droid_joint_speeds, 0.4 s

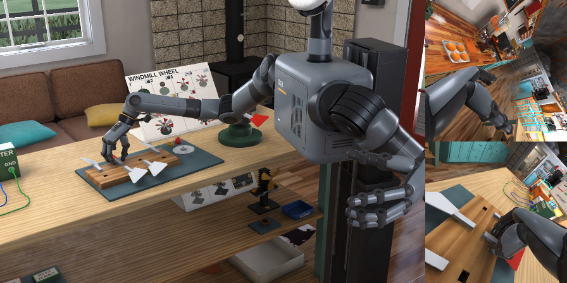R joints 17 46 6 77 63 -70 -33, 594 -499 53, 0 0 -100, 92 39 0, 23, tips 17 27 123, 25 66 125, 6 66 124, -13 40 67. L joints -44 17 83 124 -70 65 -117, 235 530 408, 89 -45 -1, -42 -84 34, 96, tips 17 13 122, 29 -106 124, 6 -107 125, -18 -107 121. Torso joints 679. Base. Camera 623 1163 772, -21 -90 -38, -97 24 -3

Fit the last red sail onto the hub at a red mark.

[0.00, -0.01, -0.01, -0.02, 0.00, 0.01, -0.01, 0.85, 0.000, 0.013, 0.000, -0.002, -0.012, 0.000, 0.000, -0.013, 0.000, 0.000, 0.000, 0.000, 0.00, 0.00, 0.00, 0.00, 0.00, 0.00, 0.00, 0.00, 0.000, 0.000, 0.000, 0.000, 0.000, 0.000, 0.000, 0.000, 0.000, 0.000, 0.000, 0.000, 0.000, 0.000, 0.000, 0.000]
